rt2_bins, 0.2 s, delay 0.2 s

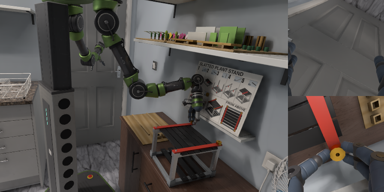R 466 -570 1010, 6 7 -100, 59 80 9, 17, tips 0 -17 144, 12 17 146, -12 18 146. L 532 685 1111, 33 34 -88, -94 6 -33, 126, tips 0 75 145, 12 -74 147, -12 -74 147. Base. Camera -440 -1066 1471, 66 68 -32, 73 -67 8

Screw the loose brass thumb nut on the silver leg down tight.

0 128 128 128 128 128 127 211 128 125 129 128 131 128 128 131 128 128 128 128 128 128 128 0 128 128 128 128 128 128 128 128 128 128 128 128
